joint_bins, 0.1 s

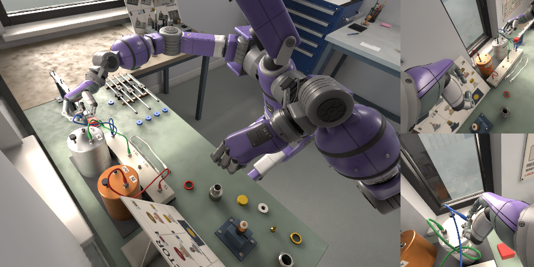R joints 126 35 -90 59 -69 33 -141, 764 -112 177, 11 76 -64, 99 -14 0, 1, tips 17 35 106, 18 57 108, 6 45 63, -10 43 56. L joints 139 73 -61 110 95 -92 34, 474 289 317, -2 -14 -99, -99 14 0, 13, tips 17 -27 106, 17 -67 107, 7 -44 74, -10 -40 66. Torso joints 280. Base. Camera 713 503 720, -38 -57 -73, -88 45 11

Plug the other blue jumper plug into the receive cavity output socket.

128 127 128 128 128 127 129 0 128 128 128 128 128 128 128 128 128 128 128 128 128 128 128 128 128 128 128 34 128 128 128 128 128 128 128 128 128 128 128 128 128 128 128 128
